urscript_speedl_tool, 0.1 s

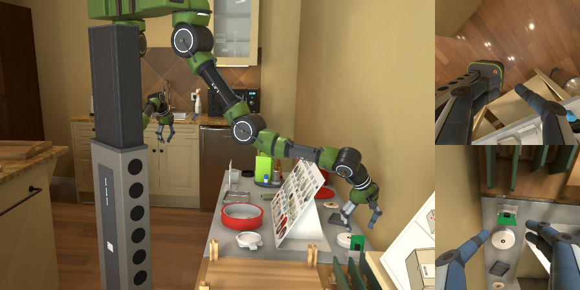R 472 530 1112, 0 99 11, -100 1 -9, 60, tips 0 -39 146, 12 38 147, -12 37 147. L -289 440 1986, -7 100 -6, 74 9 66, 23, tips 0 21 146, 12 -19 146, -12 -19 147. Base. Camera 656, 0 23 97, 100 -1 0

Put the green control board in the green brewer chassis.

speedl(in_tool([0.005, -0.002, 0.003, 0.01, -0.01, 0.03]), a=5) # right
rq_move(133) # right
set_thumb([0.000, 0.000, 0.000]) # right
set_index([0.000, 0.000, 0.000]) # right
set_middle([0.000, 0.000, 0.000]) # right
speedl(in_tool([0.000, 0.000, 0.000, 0.00, 0.00, 0.00]), a=5) # left
rq_move(210) # left
set_thumb([0.000, 0.000, 0.000]) # left
set_index([0.000, 0.000, 0.000]) # left
set_middle([0.000, 0.000, 0.000]) # left
set_base([0.000, 0.000, 0.00])
